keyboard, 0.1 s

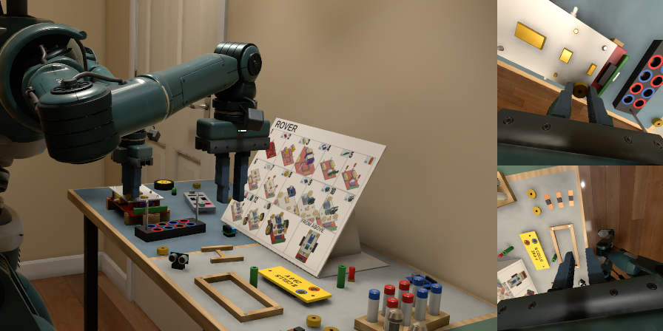R -16 251 981, 0 100 0, -82 0 -57, 19. L -271 394 1519, 0 100 0, 71 0 -70, 24. Base. Camera 471, 1 20 98, 100 -5 0

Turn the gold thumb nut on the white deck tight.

L> e13 x11
